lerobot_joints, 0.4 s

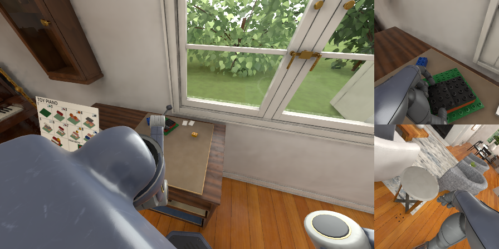R joints -13 68 42 96 -102 -115 47, 365 -419 1054, 2 -1 -100, -65 -76 -1, 96, tips 15 -12 123, 21 106 124, 4 106 125, -13 107 122, -28 104 102. L joints 60 19 -7 93 -7 -67 55, 381 620 827, 48 6 -87, 14 -99 1, 36, tips 17 -12 112, 16 -81 112, 6 -45 63, -11 -43 57, -22 -42 52. Torso joints 543. Base. Head 48 43. Camera 87 61 1410, 49 55 -68, 75 -67 0
{"right_j1.pos": -13.2, "right_j2.pos": 68.5, "right_j3.pos": 42.2, "right_j4.pos": 96.0, "right_j5.pos": -101.8, "right_j6.pos": -114.8, "right_j7.pos": 46.5, "right_grip.pos": 100, "right_thumb_x.pos": 14.9, "right_thumb_y.pos": -12.0, "right_thumb_z.pos": 123.1, "right_index_x.pos": 21.1, "right_index_y.pos": 105.7, "right_index_z.pos": 124.2, "right_middle_x.pos": 3.9, "right_middle_y.pos": 106.3, "right_middle_z.pos": 125.3, "right_ring_x.pos": -12.6, "right_ring_y.pos": 106.7, "right_ring_z.pos": 121.6, "right_little_x.pos": -28.1, "right_little_y.pos": 104.4, "right_little_z.pos": 102.2, "left_j1.pos": 60.3, "left_j2.pos": 18.9, "left_j3.pos": -7.1, "left_j4.pos": 92.8, "left_j5.pos": -6.6, "left_j6.pos": -67.2, "left_j7.pos": 55.3, "left_grip.pos": 37, "left_thumb_x.pos": 16.8, "left_thumb_y.pos": -12.4, "left_thumb_z.pos": 111.8, "left_index_x.pos": 16.0, "left_index_y.pos": -81.0, "left_index_z.pos": 112.4, "left_middle_x.pos": 6.2, "left_middle_y.pos": -44.8, "left_middle_z.pos": 63.0, "left_ring_x.pos": -10.6, "left_ring_y.pos": -43.2, "left_ring_z.pos": 56.9, "left_little_x.pos": -22.2, "left_little_y.pos": -42.0, "left_little_z.pos": 51.7, "t1.pos": 543.1, "forward.pos": 0.0, "left.pos": 0.0, "turn_left.pos": 0.0, "pan.pos": 48.3, "tilt.pos": 43.0}

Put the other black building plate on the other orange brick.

{"right_j1.pos": -13.2, "right_j2.pos": 68.6, "right_j3.pos": 42.1, "right_j4.pos": 95.9, "right_j5.pos": -101.8, "right_j6.pos": -114.8, "right_j7.pos": 46.5, "right_grip.pos": 100, "right_thumb_x.pos": 14.9, "right_thumb_y.pos": -12.0, "right_thumb_z.pos": 123.1, "right_index_x.pos": 21.1, "right_index_y.pos": 105.6, "right_index_z.pos": 124.2, "right_middle_x.pos": 3.9, "right_middle_y.pos": 106.3, "right_middle_z.pos": 125.3, "right_ring_x.pos": -12.6, "right_ring_y.pos": 106.7, "right_ring_z.pos": 121.6, "right_little_x.pos": -28.1, "right_little_y.pos": 104.3, "right_little_z.pos": 102.2, "left_j1.pos": 60.1, "left_j2.pos": 18.9, "left_j3.pos": -7.1, "left_j4.pos": 93.0, "left_j5.pos": -6.8, "left_j6.pos": -67.6, "left_j7.pos": 55.2, "left_grip.pos": 21, "left_thumb_x.pos": 16.7, "left_thumb_y.pos": -30.3, "left_thumb_z.pos": 108.1, "left_index_x.pos": 17.6, "left_index_y.pos": -63.9, "left_index_z.pos": 107.8, "left_middle_x.pos": 6.2, "left_middle_y.pos": -44.9, "left_middle_z.pos": 63.7, "left_ring_x.pos": -10.3, "left_ring_y.pos": -43.0, "left_ring_z.pos": 57.2, "left_little_x.pos": -21.9, "left_little_y.pos": -42.0, "left_little_z.pos": 51.6, "t1.pos": 542.5, "forward.pos": 0.0, "left.pos": 0.0, "turn_left.pos": 0.0, "pan.pos": 48.1, "tilt.pos": 43.0}
